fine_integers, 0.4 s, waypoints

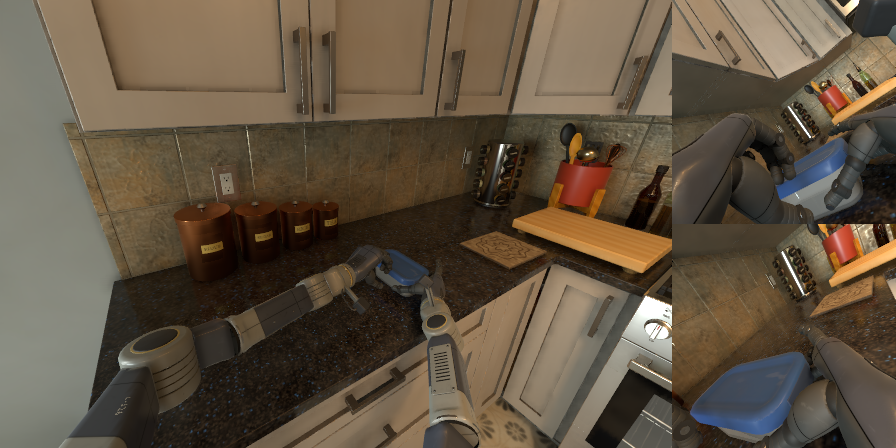R 821 -32 35, 70 64 -31, 71 -68 20, 96, tips 16 -10 123, 27 143 96, 4 84 126, -13 81 122, -31 110 98. L 781 35 85, 65 -48 -59, -48 35 -81, 28, tips 17 3 124, 20 -39 114, 5 -41 112, -9 -30 82, -19 -32 77. Camera 125 22 505, 89 21 -41, 23 -97 0
82057,-3227,3542,-20632,-10557,-16264,9600,1575,-1000,12293,2689,14341,9648,397,8445,12550,-1317,8123,12169,-3080,11026,9835,78111,3547,8486,-11245,22186,-11295,2824,1699,284,12411,2032,-3936,11366,487,-4144,11187,-875,-3049,8234,-1895,-3218,7662

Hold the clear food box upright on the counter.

82048,-3217,3534,-20629,-10535,-16287,8874,1745,53,12502,2698,14306,9626,342,7010,12638,-1313,6423,12262,-3115,11134,9724,78085,3553,8521,-11244,22186,-11295,2859,1701,298,12409,2049,-3913,11353,518,-4175,11208,-898,-3042,8327,-1759,-3239,7601
